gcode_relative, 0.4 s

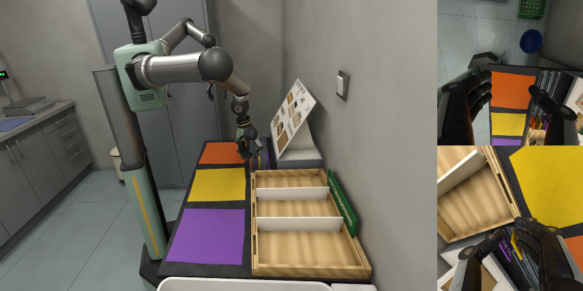R 456 -281 131, 15 -7 -99, -80 57 -17, 18, tips 0 -18 145, 23 16 146, 0 17 147, -23 17 147. L 401 234 271, 0 0 -100, 96 -27 0, 65, tips 0 42 145, 23 -40 147, 0 -40 147, -23 -40 147. Base. Camera 216 -1206 682, 9 89 -45, 98 -16 -11

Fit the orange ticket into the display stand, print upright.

T1 G91 G1 X-6.0 Y51.6 Z-6.7 A-2.0 B-0.9 C15.1 S17.6
T2 G91 G1 X0.1 Y0.4 Z-0.1 A0.0 B0.0 C0.0 S64.5
